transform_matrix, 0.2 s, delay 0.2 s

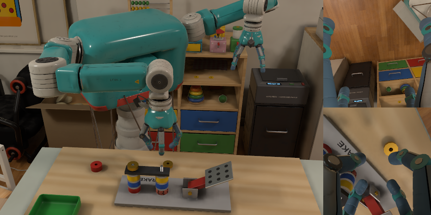R 529 -160 106, 0 0 -100, 48 88 0, 44, tips 0 -29 123, 29 0 123, 0 29 123, -29 0 123. L 353 322 182, 0 0 -100, 0 -100 0, 126, tips 0 73 123, 73 0 123, 0 -73 123, -73 0 123. Camera 1215 -562 684, -75 44 -50, 52 86 -2
right matrix: -0.877 0.480 -0.004 0.529 0.480 0.877 0.000 -0.160 0.003 -0.002 -1.000 0.106; gripper: 0.044; thumb: 0.000 -0.029 0.123; index: 0.029 0.000 0.123; middle: 0.000 0.029 0.123; ring: -0.029 0.000 0.123
left matrix: 1.000 0.000 -0.002 0.353 0.000 -1.000 0.000 0.322 -0.002 0.000 -1.000 0.182; gripper: 0.126; thumb: 0.000 0.073 0.123; index: 0.073 0.000 0.123; middle: 0.000 -0.073 0.123; ring: -0.073 0.000 0.123

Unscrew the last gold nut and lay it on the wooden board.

right matrix: -0.692 0.722 -0.005 0.552 0.722 0.692 0.002 -0.234 0.005 -0.002 -1.000 0.139; gripper: 0.045; index: 0.028 0.000 0.123; ring: -0.028 0.000 0.123
